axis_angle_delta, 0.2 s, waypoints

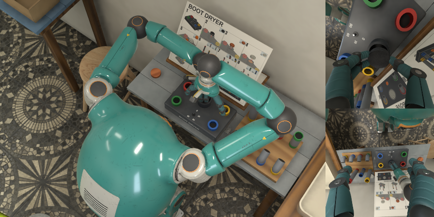R 277 -125 409, 0 0 -100, 0 100 0, 126, tips 0 -75 146, 12 74 147, -12 74 147. L 431 -19 126, 1 -10 -100, 86 51 -4, 40, tips 0 28 144, 12 -29 146, -12 -29 146. Base. Camera -292 -485 1701, 31 32 -89, 63 -77 -6

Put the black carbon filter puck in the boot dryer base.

right position: 0.0 0.0 0.0
left position: -0.3 -0.2 -1.5; rotation: 0.71 -0.70 -0.05 0.5; gripper: 2.5; thumb: 0.0 -2.8 -1.1; index: 0.0 2.4 -0.7; middle: 0.0 2.4 -0.7
base: 0.0 0.0 0.0
